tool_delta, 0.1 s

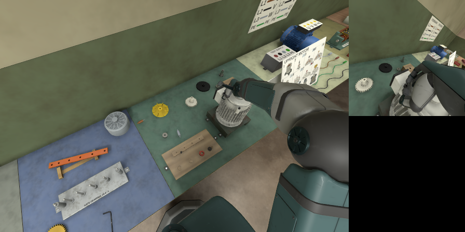R 250 608 510, -27 95 15, 50 0 87, 5, tips 15 32 107, 18 62 108, 6 43 69. Base. Head 58 58. Camera 1609, 0 85 53, 100 0 0

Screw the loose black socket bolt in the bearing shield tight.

R500500500500500500499t502501499i500500500m500501503 B500500500 E500500
